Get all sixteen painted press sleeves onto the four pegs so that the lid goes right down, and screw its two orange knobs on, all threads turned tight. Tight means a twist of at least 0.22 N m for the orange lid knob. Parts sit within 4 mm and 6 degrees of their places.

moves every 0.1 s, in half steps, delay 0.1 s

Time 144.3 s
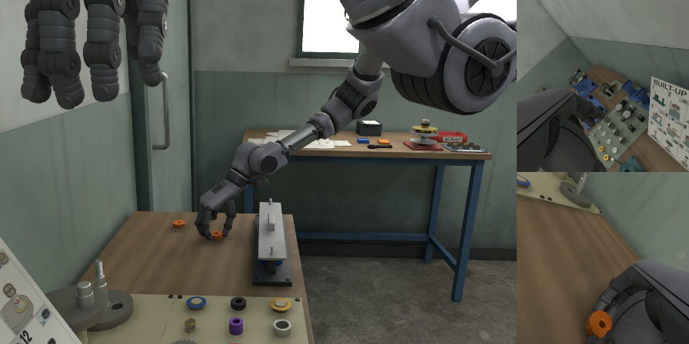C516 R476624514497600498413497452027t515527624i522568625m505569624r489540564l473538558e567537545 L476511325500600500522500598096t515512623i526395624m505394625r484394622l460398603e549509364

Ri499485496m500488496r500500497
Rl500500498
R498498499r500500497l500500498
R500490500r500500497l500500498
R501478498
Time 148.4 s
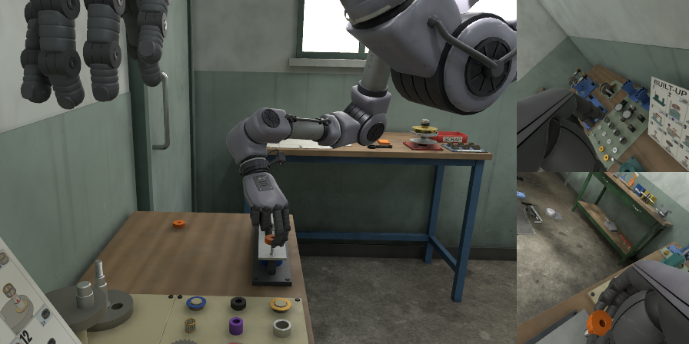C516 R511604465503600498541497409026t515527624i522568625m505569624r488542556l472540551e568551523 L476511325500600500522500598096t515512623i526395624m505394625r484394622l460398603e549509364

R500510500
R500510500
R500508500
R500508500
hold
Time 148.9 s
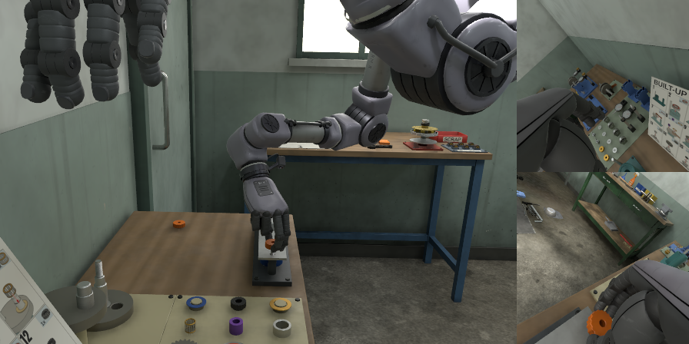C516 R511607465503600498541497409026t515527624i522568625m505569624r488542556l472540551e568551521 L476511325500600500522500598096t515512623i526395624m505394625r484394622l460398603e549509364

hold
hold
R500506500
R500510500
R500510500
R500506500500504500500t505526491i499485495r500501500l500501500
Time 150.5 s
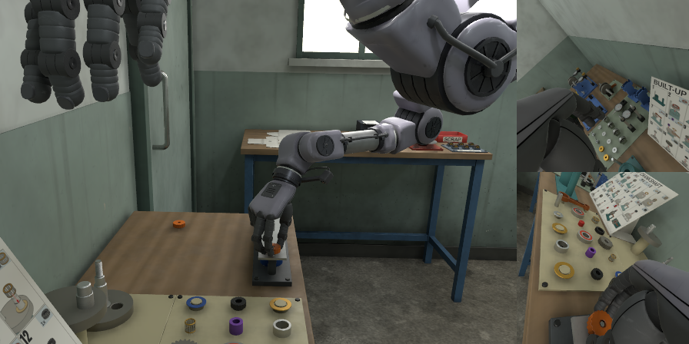C516 R511608464499600497430497428026t515526624i522567625m505568625r488543556l472540551e602548511 L476511325500600500522500598096t515512623i526395624m505394625r484394622l460398603e549509364

R501498498500504500500t502500500m500500499
Rt502500500i500501500m500501500
Rt501500500i500501500
R500500500t501498500i500503500m500502500
Rt500492500i501506500m500507500r500499503l500499502
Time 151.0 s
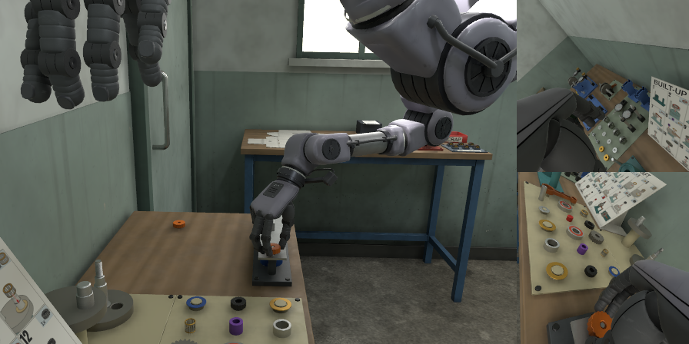C516 R511608464499600497428497430032t516524624i523570625m505571625r488543556l472540551e603548510 L476511325500600500522500598096t515512623i526395624m505394625r484394622l460398603e549509364

Rt500489500i501509500m500510500r500499505l501498505
R494498498500500503500t499492500m500507500r500499505l501498506
R488498496502500504500m500502500r500499505l500498505
R485498490r500499504l500499504
R487500481500496500500r500498504
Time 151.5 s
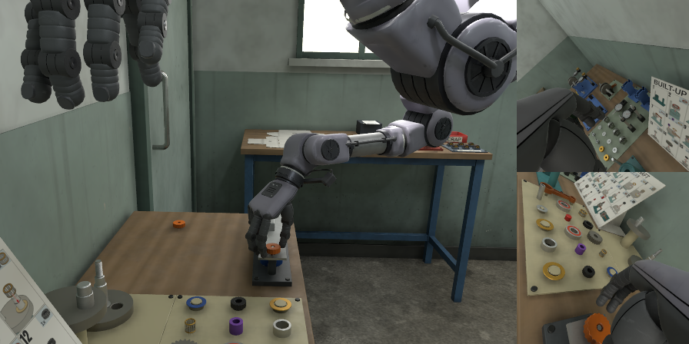C516 R509608463497600498428496430050t515514624i523579625m505579625r489541563l473537558e602549508 L476511325500600500522500598096t515512623i526395624m505394625r484394622l460398603e549509364

R495500469500484500500
R501500464500474500500
R501500464500472500500t502507500
R496500468499470502500t502511500
R486500478497470500500t500515500
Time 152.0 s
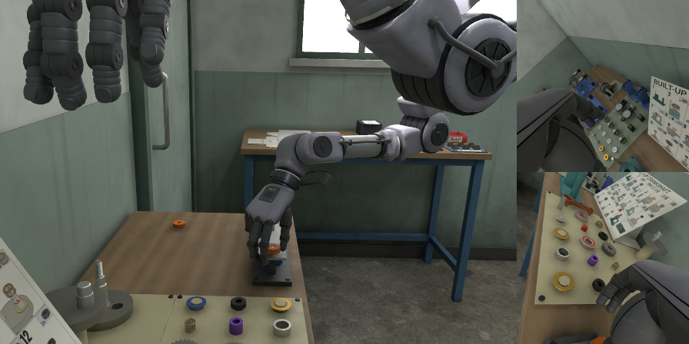C516 R510608455498600498445497417059t518505624i523579625m505579625r489540566l473537559e597552503 L476511325500600500522500598096t515512623i526395624m505394625r484394622l460398603e549509364

R476498488497470500500t498516500
R471498499499468502500t495513500m500500501
R471498509500468503500t493507500
R482500519502468501500t491500500
R498502523501468498500t493494500
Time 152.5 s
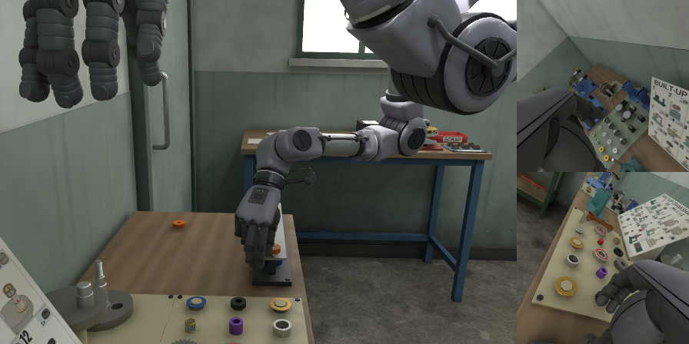C516 R504608454498600497469497405037t517527624i523579625m505579626r489540566l473537559e585554510 L476511325500600500522500598096t515512623i526395624m505394625r484394622l460398603e549509364

R510502524500468497500t494491501
R519504521498468499500t497488501
R531504519500470500500t500486501
R541504512501470498500t503486501
R543506501501470498500t505489501
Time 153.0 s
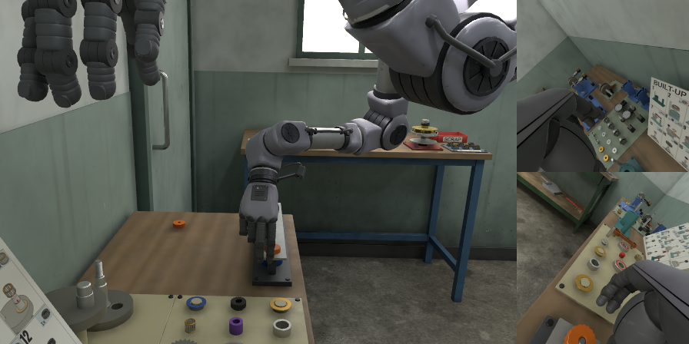C516 R509608459499600497498497400051t506513624i523579625m505579626r489540566l473537559e580552518 L476511325500600500522500598096t515512623i526395624m505394625r484394622l460398603e549509364

R542504493500472497500t508496501
R535502485500470497500t510502501
R522502479498470499500t509509501
R508502474498470499500t506513500
R497500476498470499500t502516500
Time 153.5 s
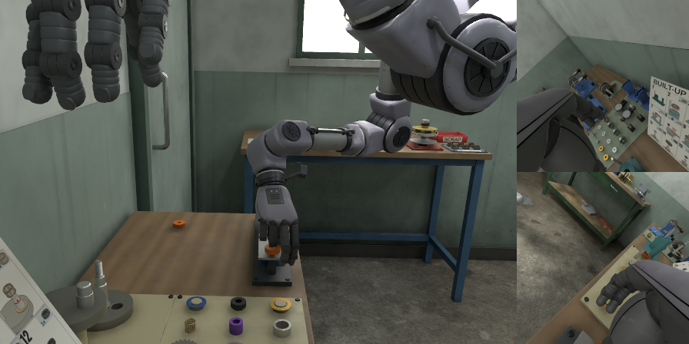C516 R516608456501600497525497403062t521502624i523579625m505579626r489540566l473537559e580554512 L476511325500600500522500598096t515512623i526395624m505394625r484394622l460398603e549509364

R485500480498470499500t499517500
R473500486497470500500t492516500
R469500495499468502500t487510500
R473500510500468500500t486499500
R487502522500468500500t490491501
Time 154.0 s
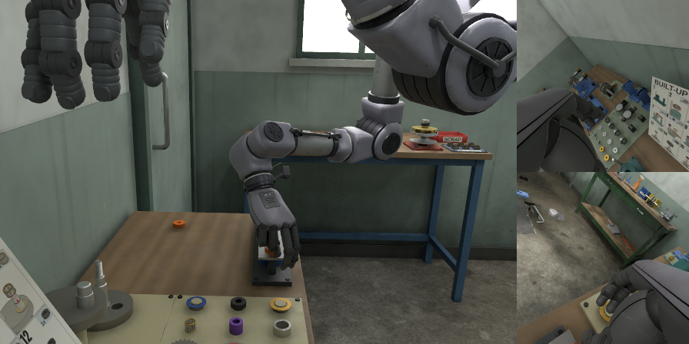C516 R512608454502600497550497413036t517528623i523579625m505579626r489540566l473537559e570556505 L476511325500600499522500598096t515512623i526395624m505394625r484394622l460398603e549509364

R501502530500468500500t494488501
R511502533501468498500t498485502
R516502533501472498500t502485501
R514504525t504487501
R511504515t507493501
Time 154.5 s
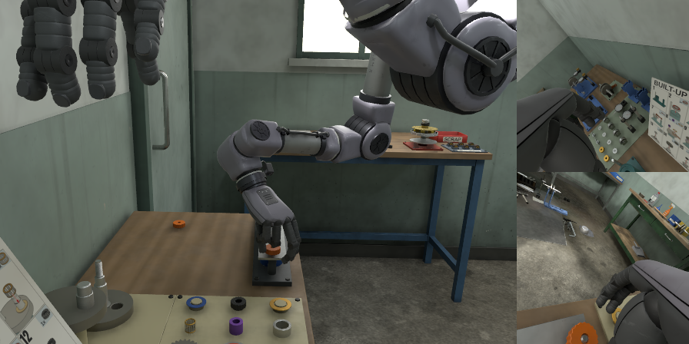C516 R513608459502600497570497428054t506510623i523579625m505579626r489540566l473537559e566556506 L476511325500600500522500598096t515512623i526395624m505394625r484394622l460398603e549509364

R508502506501500498500t510498501
Rt511503501
Rt510506501
Rt508508500
Rt506510500
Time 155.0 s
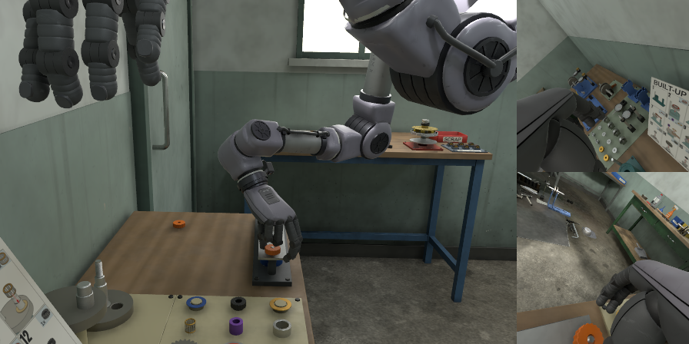C516 R513608460502600497570497428059t516505624i523579625m505579626r489540566l473537559e566556507 L476511325500600500522500598096t515512623i526395624m505394625r484394622l460398603e549509364

R508504503t504512500
R518504506t503514500
R527502507t502515500
R530502502t502516500
R529502491t500517499
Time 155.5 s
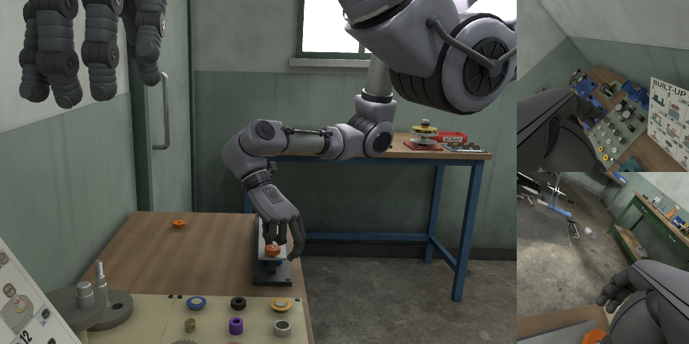C516 R517608462502600498570497428055t520509625i523579625m505579626r489540566l473537559e570555509 L476511325500600500522500598096t515512623i526395624m505394625r484394622l460398603e549509364

R519502479t498516499
R510502473t496514499
R496500470t494508499
R485500472t493502499
R478500479t494496500
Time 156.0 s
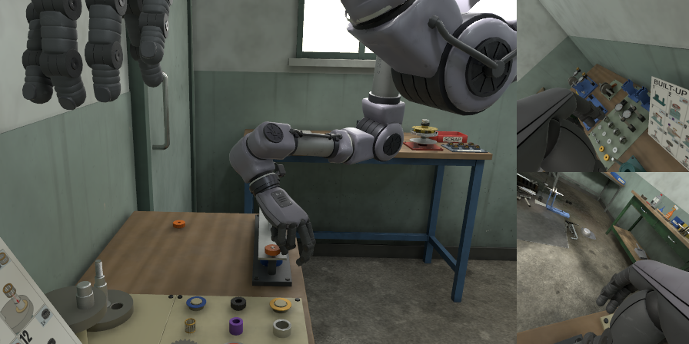C516 R519609456502600497569496428036t517528623i523579625m505579626r489540566l473537559e572556502 L476511325500600500522500598096t515512623i526395624m505394625r484394622l460398603e549509364

R476500488t495492501
R476502500t496489501
R477502508t498488501
R483502517t500486501
R493502524t501486501
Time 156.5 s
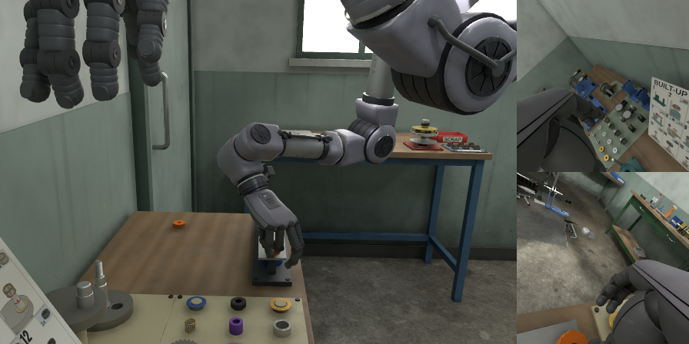C516 R513609455502600497570496428044t511520623i523579625m505579626r489540566l473537559e566556501 L476511325500600500522500598096t515512623i526395624m505394625r484394622l460398603e549509364

R504502530t503488501
R514502529t505492501
R513502519t507496501
Rt508501501
Rt507505500
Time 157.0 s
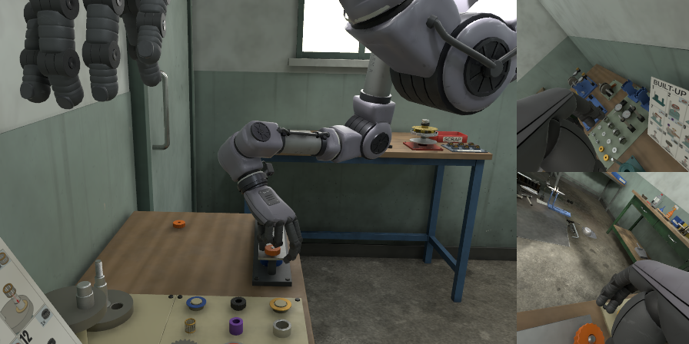C516 R513609460502600497570497428060t513504624i523579625m505579626r489540566l473537559e566556506 L476511325500600500522500598096t515512623i526395624m505394625r484394622l460398603e549509364

Rt506508500
Rt505510500
Rt504512500
Rt503513500
R507500500t503515500
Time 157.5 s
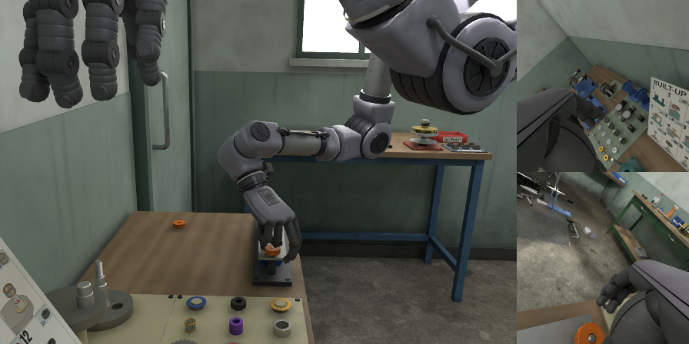C516 R513609460502600497570497428058t516506624i523579625m505579626r489540566l473537559e566556506 L476511325500600500522500598096t515512623i526395624m505394625r484394622l460398603e549509364

R514500505t503516500
R523502506t503517499
R528502505t503518499
R528502498t503519499
R525502489t501520498
